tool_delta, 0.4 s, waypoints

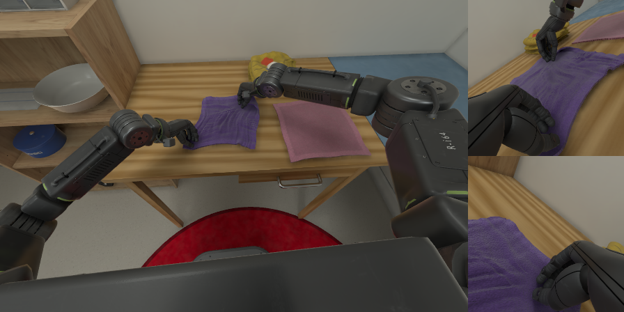R 30 469 534, -22 97 2, -37 -10 93, 5, tips 13 30 105, 18 49 105, 4 48 105, -10 49 102, -23 51 92. L -131 468 355, 31 95 -2, -36 10 -93, 10, tips 12 -28 105, 17 -50 105, 4 -51 105, -11 -52 103, -23 -53 92. Base. Head -6 57. Camera 1264, 0 84 54, 100 0 0

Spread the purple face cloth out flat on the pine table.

R483502501500500500502t497499500i500500500m500503501r499502502l500500500 L499500503499500500501t500501500i500500500m499500500r500498501l500500500 B500500500 E500499
